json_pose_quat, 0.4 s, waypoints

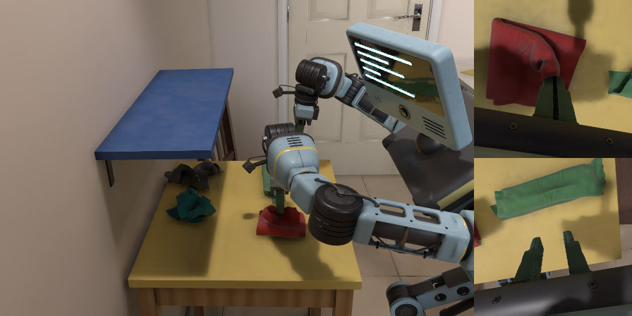R 486 -286 142, 19 0 -98, 0 -100 0, 29. L 541 -63 39, 1 1 -100, -6 -100 -1, 3. Base. Camera 563 1013 715, 7 -90 -44, -100 -6 -5
{"right": {"position": [0.486, -0.286, 0.142], "rotation": [0.000, -0.995, 0.001, -0.096], "gripper": 0.029}, "left": {"position": [0.541, -0.063, 0.039], "rotation": [0.003, -1.000, 0.029, -0.004], "gripper": 0.003}, "base": [0.000, 0.000, 0.000]}

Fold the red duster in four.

{"right": {"rotation": [0.002, -0.996, 0.002, -0.091]}, "left": {"position": [0.541, -0.069, 0.022], "rotation": [0.002, -1.000, 0.029, -0.005]}}
